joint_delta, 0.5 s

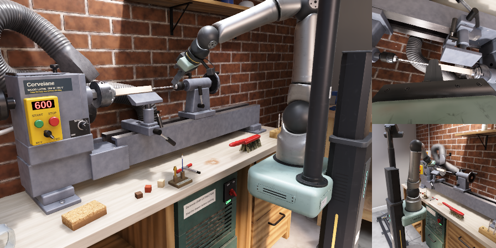R joints -87 -12 -41 121 -57 44 60, 453 217 373, 72 4 -69, -24 95 -19, 0. Torso joints 454. Base. Camera -320 955 451, 68 -70 -23, -72 -69 -1

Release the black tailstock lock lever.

R584339436576419484408500 B500500500
